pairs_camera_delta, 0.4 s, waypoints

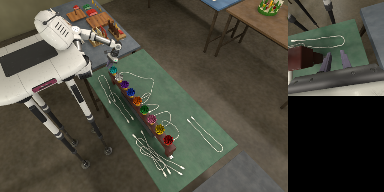R -328 -269 1819, -46 76 46, -57 -65 50, 29. Base. Camera 2248, -2 -57 -82

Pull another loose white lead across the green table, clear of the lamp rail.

position x=-47 y=+28 z=+52 rotation rx=-2.0 ry=+0.4 rz=+14.9 | base forward=+0 left=+0 turn_left=+0.0
